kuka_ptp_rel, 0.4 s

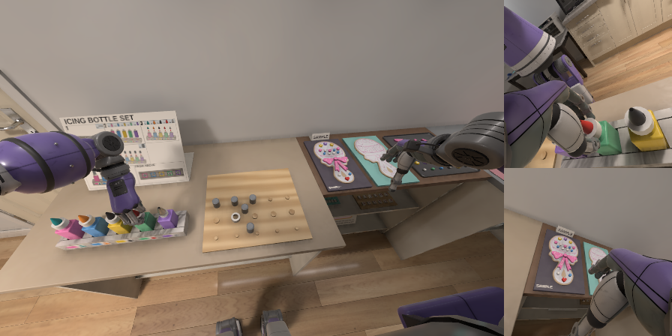R joints 110 104 -111 127 50 -64 62, 332 -450 1061, 0 0 -100, 88 -48 0, 96, tips 15 -12 123, 21 106 124, 4 106 125, -13 107 122. L joints 85 48 -102 71 113 -95 -143, 378 306 937, 0 -2 -100, 95 30 -1, 26, tips 15 -25 125, 24 -67 125, 6 -67 125, -10 -42 56. Torso joints 536. Base. Camera 85 -12 1429, 65 -10 -75, -15 -99 0

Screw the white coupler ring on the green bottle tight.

R: PTP_REL {A1 -0.03, A2 -0.08, A3 -0.06, A4 -0.06, A5 -0.02, A6 0.02, A7 0.04}
L: PTP_REL {A1 0.45, A2 -1.71, A3 -0.72, A4 1.91, A5 -5.28, A6 -2.63, A7 -7.40}
L: GRIP(12.0)
L: SET_ring({ring_x 0.0, ring_y -1.4, ring_z -0.7})
